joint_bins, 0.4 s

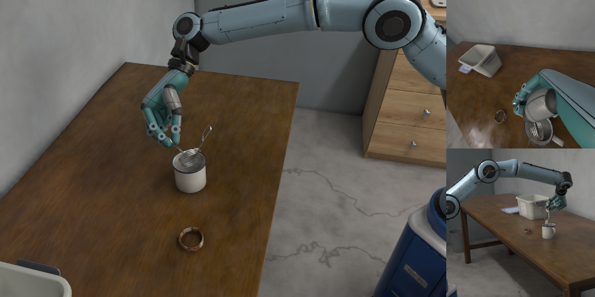R joints -44 33 12 62 48 70 -15, 663 668 181, -76 11 -64, 39 87 -32, 0, tips 18 49 147, 28 61 148, 7 64 149, -12 51 67, -26 50 60. Camera 15 902 741, 65 -38 -66, -51 -86 -1

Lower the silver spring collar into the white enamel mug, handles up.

128 129 135 133 132 119 117 0 128 128 128 128 128 128 128 128 128 128 128 128 128 128 128
